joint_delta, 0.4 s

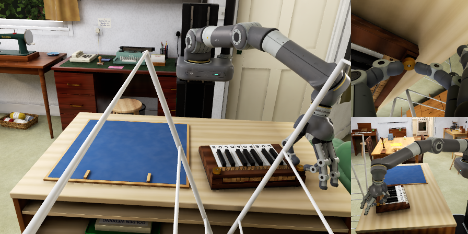R joints -27 72 3 33 -39 84 -27, 787 315 66, 16 -14 -98, 82 57 5, 18, tips 0 -22 158, 30 95 176, 0 19 160, -30 95 176. Torso joints 786. Base. Camera 1553 -66 570, -91 -3 -42, -4 100 3

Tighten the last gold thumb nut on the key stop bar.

R494517488470495526522499t500499500i500500500m500501500r500500500 B500500500
